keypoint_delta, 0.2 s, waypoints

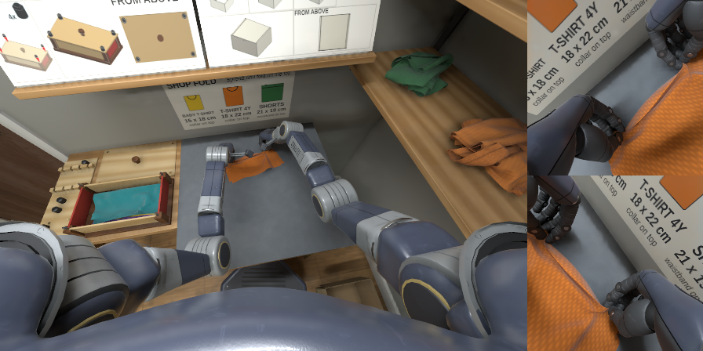R 15 710 548, 0 100 0, -61 0 79, 0, tips 16 49 120, 28 54 125, 5 57 125, -13 51 121, -27 53 109. L -145 709 481, 0 100 3, 10 3 -99, 0, tips 17 -47 121, 24 -56 125, 5 -54 124, -13 -51 122, -28 -53 109. Base. Head 0 60. Camera 724, 0 87 50, 100 0 0

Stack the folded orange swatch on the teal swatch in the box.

R500500500t503521488i492485492m500491496r500500500l500500500 L501501500499500499499500499t503475486i496518492m500507497r500500500l500501500 B500500500
